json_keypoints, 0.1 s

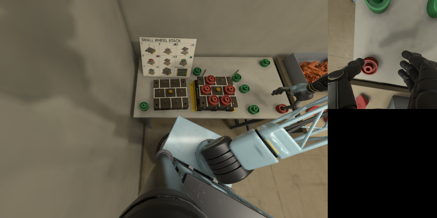R 696 -413 93, 0 1 -100, 80 59 1, 100, tips 0 -62 176, 30 60 178, 0 61 178, -30 60 178. Base. Camera -13 227 868, 29 15 -94, 45 -89 0
{"arm": {"points": [695.5, -413.9, 213.3, 647.4, -448.1, 92.9, 743.8, -376.9, 93.8], "thumb": [0.0, -62.4, 176.0], "index": [30.3, 60.4, 177.8], "middle": [0.0, 60.7, 178.0], "ring": [-30.3, 60.0, 178.1]}, "base": [0.0, 0.0, 0.000]}

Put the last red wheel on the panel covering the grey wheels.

{"arm": {"points": [689.4, -461.7, 202.8, 641.7, -496.5, 82.4, 738.0, -425.4, 83.2], "thumb": [0.0, -63.0, 176.0], "index": [30.3, 60.2, 177.8], "middle": [0.0, 60.3, 178.0]}, "base": [-0.1, 0.0, 0.000]}
